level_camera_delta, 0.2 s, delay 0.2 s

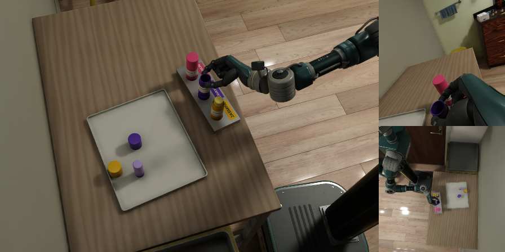R 73 966 660, -86 50 -13, -15 0 99, 16, tips 15 25 124, 15 68 125, 6 45 64, -10 43 57, -22 41 52. Camera 1896, 2 89 46, 100 -2 0

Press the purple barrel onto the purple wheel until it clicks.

R501513500500500500485t500507498i501493498m500500500r500500500l501499501
